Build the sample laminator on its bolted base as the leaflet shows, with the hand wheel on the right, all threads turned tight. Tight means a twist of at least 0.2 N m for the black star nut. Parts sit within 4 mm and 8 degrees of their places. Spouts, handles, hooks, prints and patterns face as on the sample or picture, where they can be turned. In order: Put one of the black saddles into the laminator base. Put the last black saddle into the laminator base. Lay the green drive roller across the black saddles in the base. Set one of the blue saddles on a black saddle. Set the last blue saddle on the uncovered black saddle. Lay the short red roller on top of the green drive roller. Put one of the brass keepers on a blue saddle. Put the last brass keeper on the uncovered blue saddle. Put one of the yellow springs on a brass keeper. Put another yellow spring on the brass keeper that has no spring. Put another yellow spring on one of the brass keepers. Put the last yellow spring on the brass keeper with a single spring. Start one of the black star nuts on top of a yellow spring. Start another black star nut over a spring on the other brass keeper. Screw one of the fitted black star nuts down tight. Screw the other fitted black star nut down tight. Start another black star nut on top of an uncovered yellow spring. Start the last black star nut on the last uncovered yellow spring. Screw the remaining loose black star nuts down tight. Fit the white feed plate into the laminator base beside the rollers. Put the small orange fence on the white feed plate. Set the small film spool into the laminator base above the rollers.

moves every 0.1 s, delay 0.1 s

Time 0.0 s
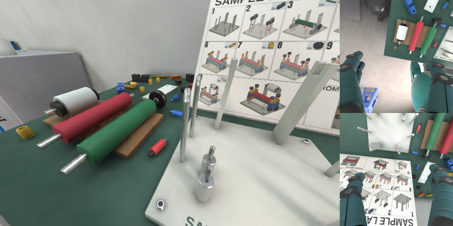C532 R533479305500600499403501525126t500425646i512574647m488574647e597432268 L434467305500600500597500475126t500575645i512426647m488426647e376435267 E514532

hold
R500496500e499504503 L500496499
R500486499501500500500e499507504 L500487498501500500500e499491498
R500476498502500500500e496503503 L500478498502500500500e499485498
R499472498e493498501 L499473498e500482499
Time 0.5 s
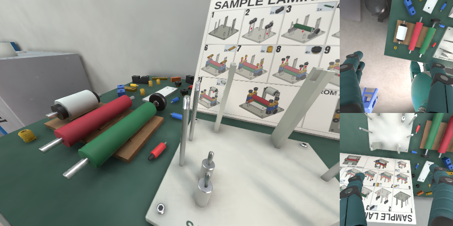C532 R533477304501600501403500525126t500425646i512574647m488574647e596436268 L434466304500600501597500475126t500575645i512426647m488426647e376436266 E514532

R499473499501500499500e492493498 L499474498501500499500e501481499
R500480500e492493496 L500480499e500483499
R500483500500500500500e492493493 L500484501e501484500
R500489501499500501500e491496491 L500489502499500501500e503487502
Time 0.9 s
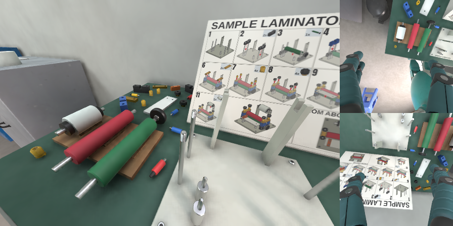C532 R533478302501600502403501525126t500425646i512574647m488574647e593446267 L433466302501600503597500475126t500575645i512426647m488426647e375440264 E514532

R501500503498500501500e491504493 L501498504497500501500e504496505
R501507504498500500500e494510499 L501505504e503504507
R501507502498500500500e498509503 L500506503498500500500
hold
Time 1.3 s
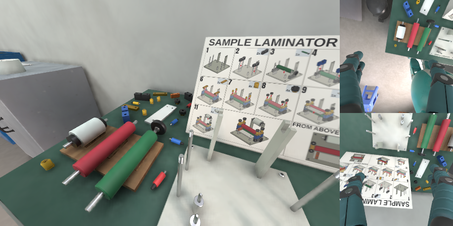C532 R533486303501600499403501525126t500425646i512574647m488574647e589455263 L434474303500600500597500475126t500575645i512426647m488426647e377446265 E514532

hold
L500498498
E508498
E531491
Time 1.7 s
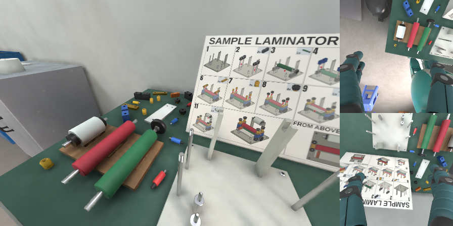C532 R533485303500600499403500525126t500425646i512574647m488574647e589455264 L434473303500600500597500475126t500575645i512426647m488426647e377446266 E514532

E558483
R500499500 E576478
E571479
E547486
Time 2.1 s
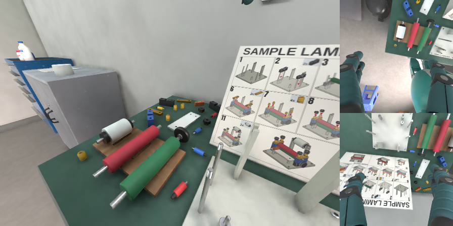C529 R550487293500600499412500547126t500425646i512574647m488574647e596457242 L454475316500600500588500453126t500575645i512426647m488426647e390448294 E528528

hold
hold
hold
hold
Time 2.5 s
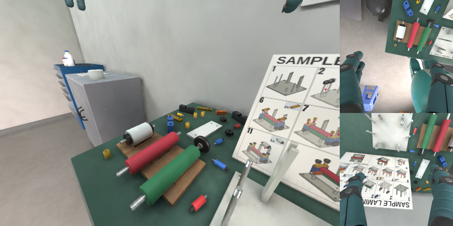C526 R558488287500600499418500557126t500425646i512574647m488574647e597458231 L465476322500600500582500443126t500575645i512426647m488426647e398448307 E534526

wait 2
E498500
E483500
E457500
E424500
E394500
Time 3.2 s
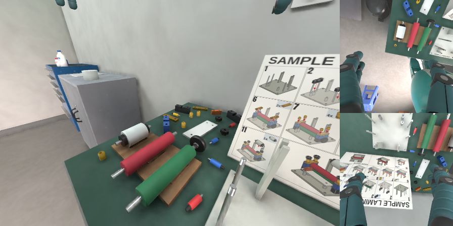C526 R554488290500600499414500552126t500425646i512574647m488574647e597458237 L459475319500600500586500448126t500575645i512426647m488426647e393448300 E531526

E369500
E354500
E348500
E354500
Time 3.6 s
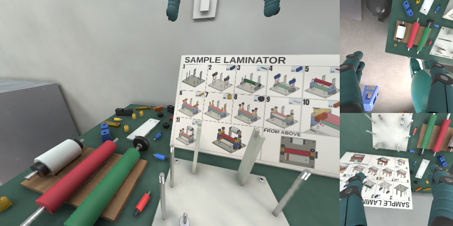C526 R515488308500600499400500503126t500425646i512574647m488574647e579458282 L418475286500600500600500497126t500575645i512426647m488426647e371448237 E501526

E370500
E396500
E429500
hold
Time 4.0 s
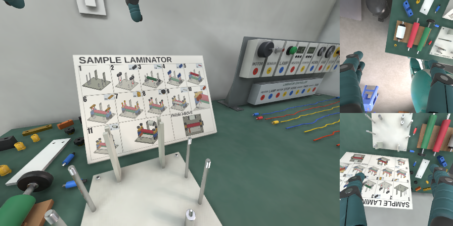C526 R467488302501600500415500447126t500425646i512574647m488574647e534458315 L399475230500600500585500553126t500575645i512426647m488426647e386448163 E468526

hold
hold
hold
hold
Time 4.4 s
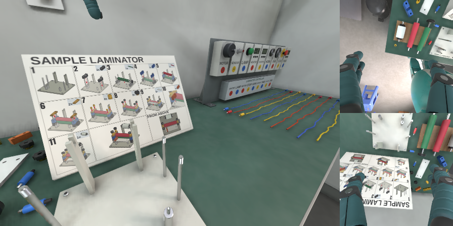C526 R458488296501600500423500436126t500425646i512574647m488574647e522457319 L399475216500600500577500564126t500575645i512426647m488426647e395448148 E460526

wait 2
E506500
E528500
E561500
E593500
E613500
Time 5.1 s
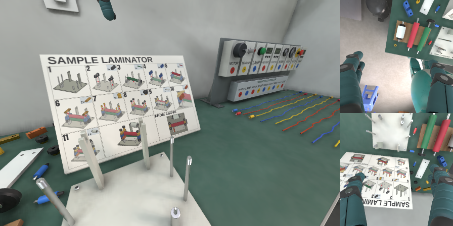C526 R465488300501600500417500444126t500425646i512574647m488574647e531457316 L399475226500600500583500556126t500575645i512426647m488426647e388448159 E466526

E615500
E599500
E567500
hold
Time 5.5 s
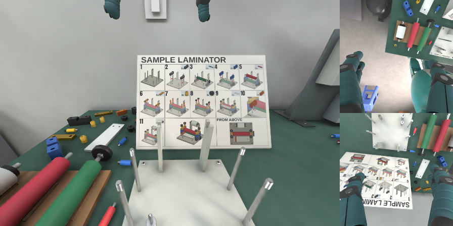C526 R503488309501600500401500489126t500425646i512574647m488574647e570457293 L410475273500600500599500512126t500575645i512426647m488426647e370448218 E493526

hold
hold
hold
hold
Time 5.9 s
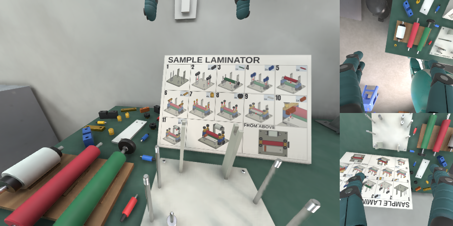C526 R513487308500600499400500501126t500425646i512574647m488574647e577457284 L417475284500600500600500499126t500575645i512426647m488426647e371448234 E500526

hold
R505501499500499500500t500501500i500499500m500499500 L496503500500501500500t500498500i500502500m500502500
R511503498500497500500t500510500i500490500m500490500e513497496 L490508499500502500500t500490500i500510500m500510500
R521507497500494500500t500512500i500488500m500488500e525492491 L481516497500505500500t500488500i500512500m500512500
R531509495501492500500t500511500i500489500m500489500e535488486 L473523496500507500500t500489500i500511500m500511500
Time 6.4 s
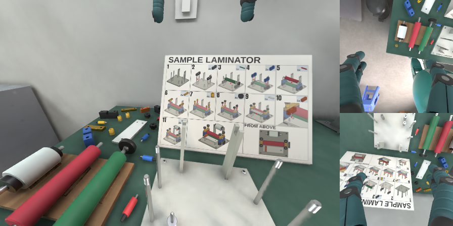C526 R517489307500600499400500498120t500430646i512568647m488568647e580457283 L414478284501600500600499497120t500569646i512432647m488432647e370449232 E500526

R540512493501489500500t500508499i500490499m500490499e544487480 L466530496500509501500t500492500i500511500m500511500
R546514492500487500500t500507500i500489500m500489500e547487475 L461533496501510501500t500493500i500511500m500511500
R549515492500487500500t500506500i500489500m500489500e546495474 L459534495501511500500t500494500i500511500m500511500
R549515492500487500500t500506500i500488500m500488500e543505474 L459535494500511500500t500494500i500511500m500511500
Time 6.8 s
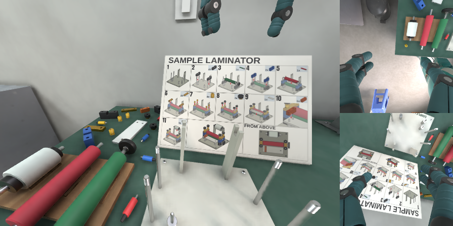C526 R535494304500600501402500481096t500442646i512554647m488554647e598452275 L399491282500600500599500483095t500558646i512446647m488446647e366449219 E500526

R549516492499487500500t500507500i500489500m500489500e540510473 L459535495500511501500t500494500i500511500m500511500
R549514493500487500500t500507500i500489500m500489500e537508470 L459534495501511501500t500493500i500511500m500511500
R549516492500487500500t500508500i500488500m500488500e535507467 L459535495500511500500t500492500i500511500m500511500
R549515492500486499500t500509500i500488500m500488500 L458535495500511500500t500491500i500512500m500512500
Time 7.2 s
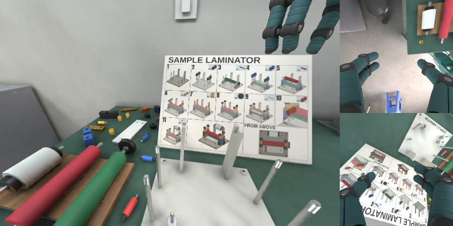C526 R556501301500600500408500462076t500449646i512542647m488542647e616455262 L381507280500600500595500467076t500551646i512458647m488458647e366446208 E500526

R549515493500486499500t500509500i500495500m500495500 L459535495500511501500t500491500i500512500m500512500
R549516493500487500500t500509500i500495500m500495500 L459535494500512501500t500491500i500510500m500510500
R549515492500487500500t500509500i500497500m500497500 L459534494500512501500t500491500i500506500m500506500
R548514492501487500500t500500499i500498500m500498500 L459534495501511501500t500489500i500504500m500504500
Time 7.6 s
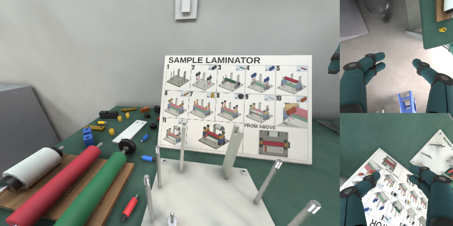C526 R578508297499600500417500444057t500459646i512533647m488533647e629457246 L363522278501600500588499452053t500541646i512471647m488471647e366446206 E500526

R543513493501488500500t500508498i500491498m500491498 L460535495500511500500i500501500m500501500
R536511494500490499500t500504500i500499500m500499500 L461535495500511500500t500492498i500508498m500508498
R524508497500493499500 L464531496500510501500t500496500i500501500m500501500
R514504498500496500500i500501500m500501500 L469526496500508501500t500492498i500505499m500505499
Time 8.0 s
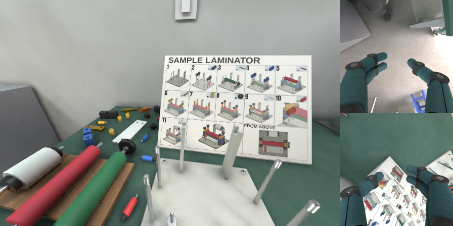C526 R595513294500600501428500431046t500466645i512528646m488528646e636456232 L346537276501600500579500438038t500530645i512475646m488475646e365450209 E500526

R507502499t500502500i500501500m500501500 L479518497500506500500t500498500i500497500m500497500
L488511498
Rt500502500 L494505499500501501500
hold
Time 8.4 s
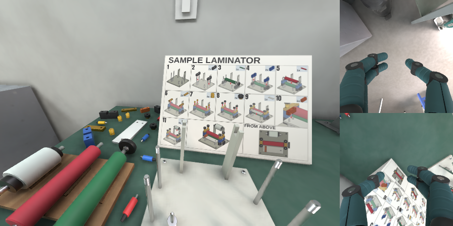C526 R598514294499600501429500429045t500467645i512530646m488530646e636456229 L338544275501600500574500433036t500527645i512474646m488474646e364454213 E500526

hold
hold
hold
B500501494
B500501484
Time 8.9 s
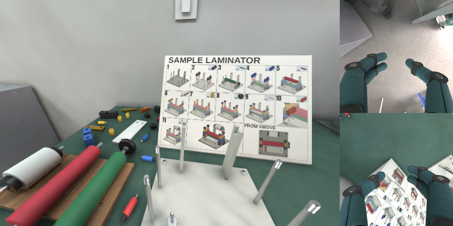C526 R598514294499600501429500429045t500468646i512530646m488530646e636456229 L337544275500600500574500433037t500527645i512473646m488473646e364455213 E500526

B501502472
B501503461
B501504451
B501505443
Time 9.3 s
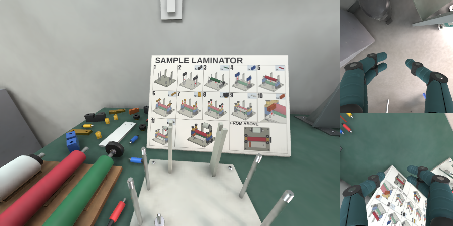C526 R598514294499600501429500429045t500468646i512530646m488530646e636456232 L337544275500600500574500433037t500527645i512473646m488473646e364454210 E500526

B502506435
B502506429
B502506425
B502506423
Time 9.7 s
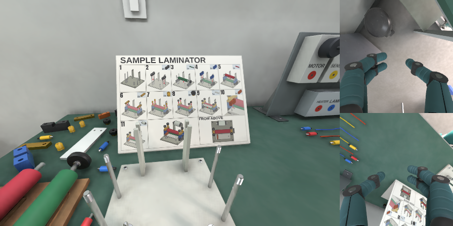C526 R598514294499600501429500429045t500468646i512530646m488530646e636456233 L337544275500600500574500433037t500527645i512473646m488473646e364455209 E500526

B502506422
B502506424
B502506427
B502506431
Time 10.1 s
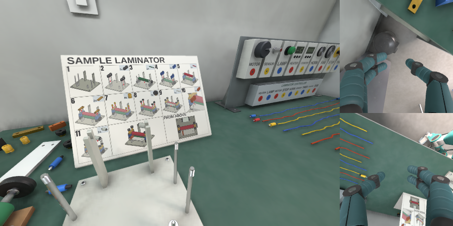C526 R598514294499600501429500429045t500468646i512530646m488530646e636456233 L337544275500600500574500433037t500527645i512473646m488473646e364455209 E500526

B501505437
B501505444
B501504453
B501503464
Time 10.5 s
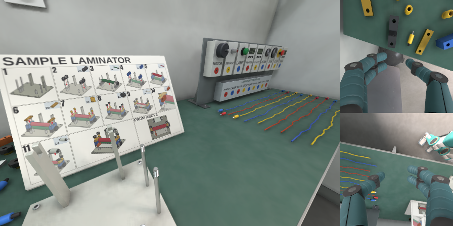C526 R598514294499600501429500429045t500468646i512530646m488530646e636456232 L337544275500600500574500433037t500527645i512473646m488473646e364455211 E500526

B501502475
B500501486
L500500500
hold
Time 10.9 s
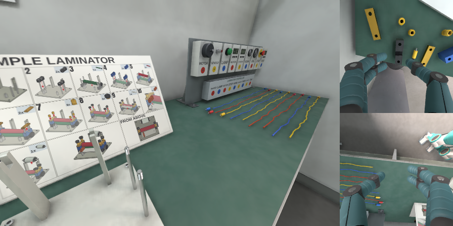C526 R598514294499600501429500429045t500468646i512530646m488530646e636456229 L337544275500600500574500433037t500527645i512473646m488473646e364455213 E500526

hold
hold
L500506498
L501513495
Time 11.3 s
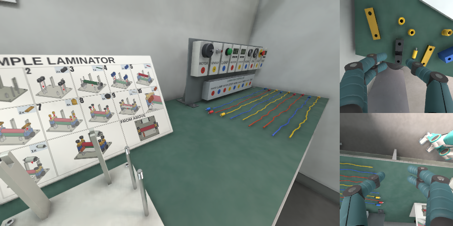C526 R598514294499600501429500429045t500468646i512530646m488530646e636456229 L337545275500600500574500433037t500527645i512473646m488473646e364455213 E500526

L502521494
L502527494
L501528497
L500525498t500497500i500503500m500503500
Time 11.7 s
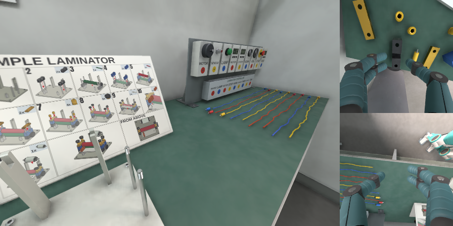C526 R598514294499600501429500429045t500468646i512530646m488530646e636456229 L338554273500600500574500433037t500527645i512473646m488473646e363457214 E500526

L500517500t500496500i500504500m500504500
L500510500
L500504500t500496500i500504500m500504500
L500502500t500496501i500504501m500504501
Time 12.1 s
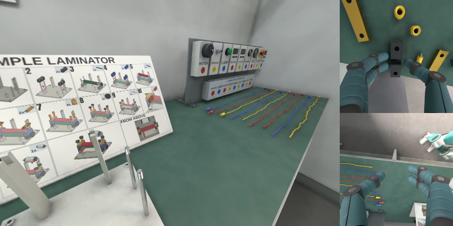C526 R598514294499600501429500429045t500468646i512530646m488530646e636456229 L338561273500600500574500433030t500524645i512477646m488477646e363460216 E500526

L500501500
L500502500t500496500i500504500m500504500
Lt500495500i500506500m500506500
Lt500494500i500506500m500506500
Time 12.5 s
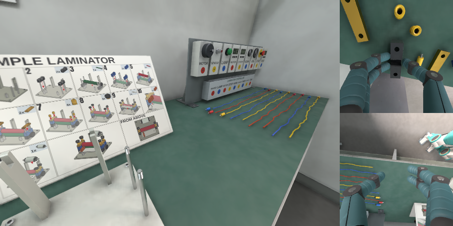C526 R598514294499600501429500429045t500468646i512530646m488530646e636456229 L338562273500600500574500433022t500520646i512481647m488481647e363461217 E500526

Lt500495500i500505500m500505500
Lt500497499i500502499m500502499
L500499500t500491496i500506497m500506497
L500495500t500486493i500511495m500510495
L501490500t500485493m500511495
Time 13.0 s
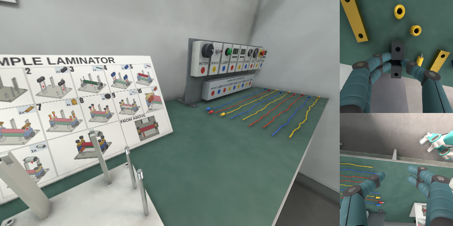C526 R598514294499600501429500429045t500468646i512530646m488530646e636456229 L338562273500600500574500433017t500517646i512483647m488483647e363461217 E500526

L504481501500499500500t500485494i500512496m500512496
L509473502500497500500
L520470502500495500500
L531472502500492500500
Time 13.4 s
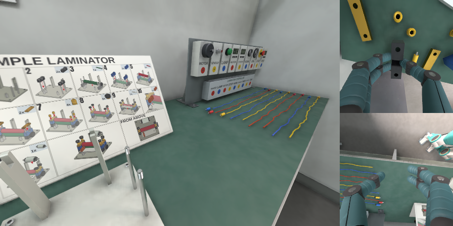C526 R598514294499600501429500429045t500468646i512530646m488530646e636456229 L340554273500600500576500434014t500515645i512484646m488484646e364457214 E500526

L540475503500490500500
L547477503500488499500
L550479504500487499500
L551479504500487500500
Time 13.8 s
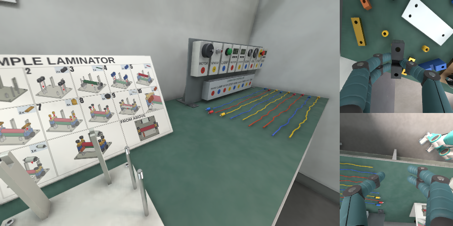C526 R598514294499600501429500429045t500468646i512530646m488530646e636456229 L356543274500600500584500446014t500515645i512484646m488484646e365450208 E500526

L550480503500487500500
L550480504500486499500
L551480504500486499500
L551479504500487499500
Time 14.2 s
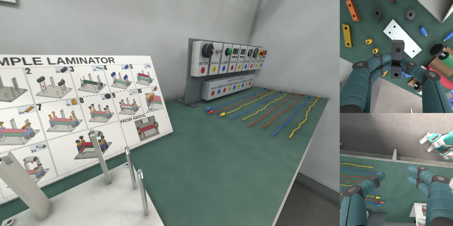C526 R598514294499600501429500429045t500468646i512530646m488530646e636456229 L378534275499600500593501463014t500515645i512484646m488484646e366447207 E500526

L550479504500487499500
L550480503500487499500
L551480503500486499500
L551479504499486499500
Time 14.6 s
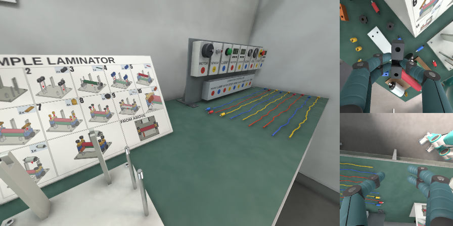C526 R598514294499600501429500429045t500468646i512530646m488530646e636456229 L400525276499600500598501482014t500515645i512484646m488484646e365450212 E500526

L551479504499487499500e503512537
L551480504500487500500
L551480504500487500500
L551481503499487499500
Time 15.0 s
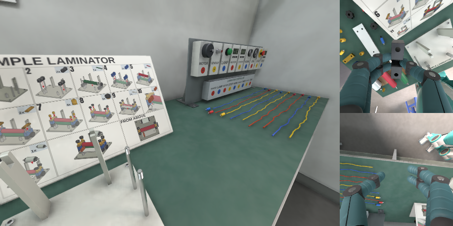C526 R598514294499600501429500429045t500468646i512530646m488530646e636456229 L422516278499600500600501501014t500515645i512484646m488484646e367455228 E500526

L550482503499486499500
L550485503500486499500
L550494503500487500500e530502547
L549504502499487500500e534503544
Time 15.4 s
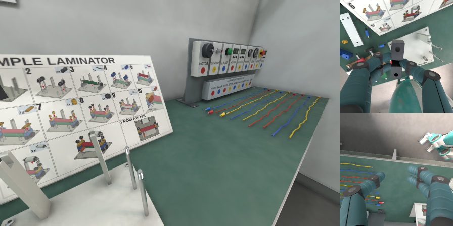C526 R598514294499600501429500429045t500468646i512530646m488530646e636456229 L444508279500600499598500521014t500515645i512484646m488484646e376459250 E500526

L548515503499487499500e535509541
L548522503500487499500e537514538
L547527502500486499500e539516535
L546525502500487499500e540514529
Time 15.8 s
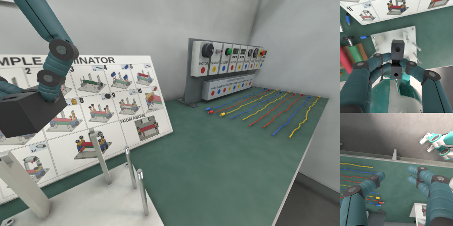C526 R598514294499600500429500429045t500468646i512530646m488530646e636456230 L465514280500600498592501539014t500515645i512484646m488484646e392463268 E500526

L541524501500489500500
L535519502500490500500
L524514501500493499500
L515509501500496499500
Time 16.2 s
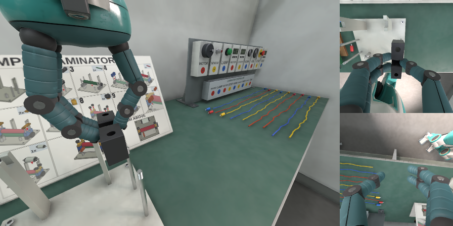C526 R598514294499600501429500429045t500468646i512530646m488530646e636456229 L483524281500600498584501555014t500515645i512484646m488484646e408469279 E500526

hold
L502501500
hold
hold
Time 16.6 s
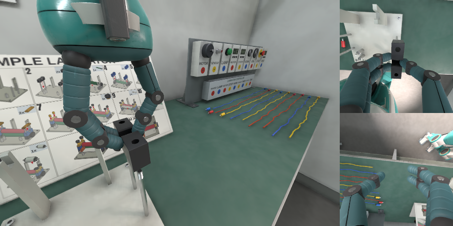C526 R598514294499600501429500429045t500468646i512530646m488530646e636456229 L487526281500600498582501558014t500516645i512484646m488484646e412470281 E500526

L500503499501500501500
L500506499501500502500
L500510499
L499512499500500501500
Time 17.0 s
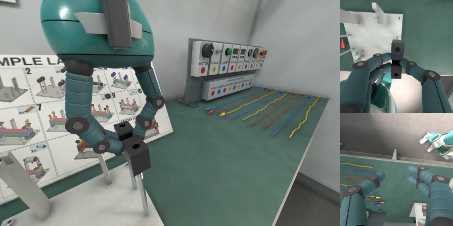C526 R598514294499600501429500429045t500468646i512530646m488530646e636456229 L487528281499600499582501558014t500516645i512484646m488484646e413471281 E500526

L499513499
L500511500
L500509500
L500506500
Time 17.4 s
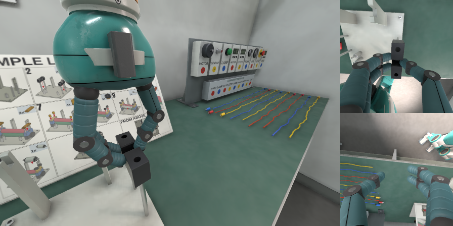C526 R598514294499600501429500429045t500468646i512530646m488530646e636456229 L487533281498600499582502558014t500516645i512484646m488484646e413474282 E500526

L500503500
hold
hold
L500506500
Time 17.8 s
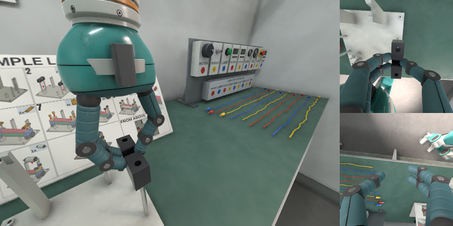C526 R598514294499600501429500429045t500468646i512530646m488530646e636456229 L487535281498600499582502558014t500516645i512484646m488484646e413475282 E500526

L500514500
L500524499
L500531500
L500535499
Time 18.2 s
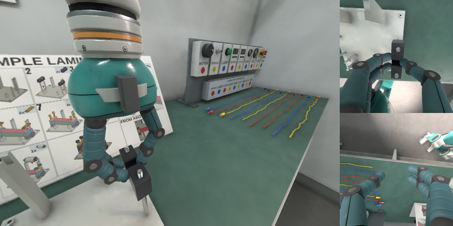C526 R598514294499600501429500429045t500468646i512530646m488530646e636456229 L487542281498600499582502558014t500515645i512484646m488484646e413479281 E500526

L500534499
L500529499
L500523499
L500514499
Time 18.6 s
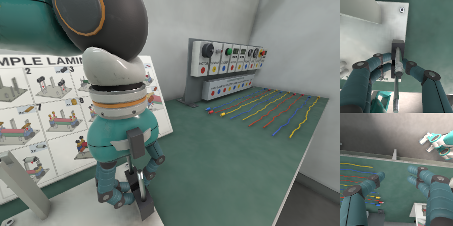C526 R598514294499600501429500429045t500468646i512530646m488530646e636456229 L487556281498600499581502558014t500516645i512484646m488485646e414487281 E500526

L500507499t500486494
L500503499t500492496i500506497m500506497
Lt500502499i500497499m500497499
Lt500510500i500491500m500491500
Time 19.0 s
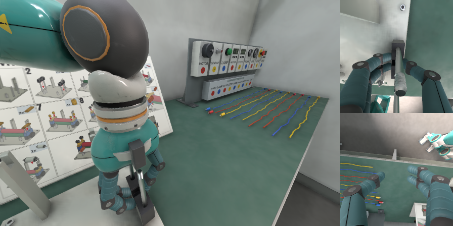C526 R598514294499600501429500429045t500468646i512530646m488530646e636456229 L487559281498600499582502558015t500516645i512484646m488484646e414490280 E500526

Lt500511501i500490501m500490501
Lt500511501i500492501
Lt500505501
L500499501t500501500i500499500m500499500
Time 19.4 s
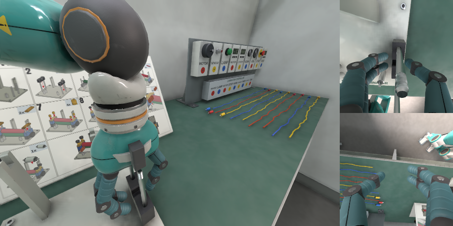C526 R598514294499600501429500429045t500468646i512530646m488530646e636456229 L487559280498600499582502558035t500527645i512475647m488475647e414490280 E500526

L500495501t500499500
L500489501
L500478500
L500468500e500478504
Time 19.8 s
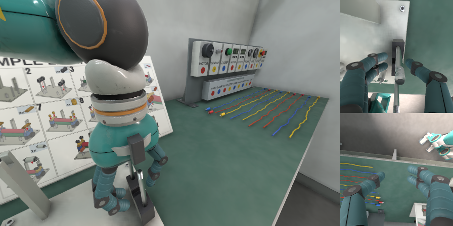C526 R598514294499600501429500429045t500468646i512530646m488530646e636456229 L487556281498600499582502558035t500527646i512475647m488475647e414489280 E500526

L500460500e500472504
L500455501
L500452501
L499454500
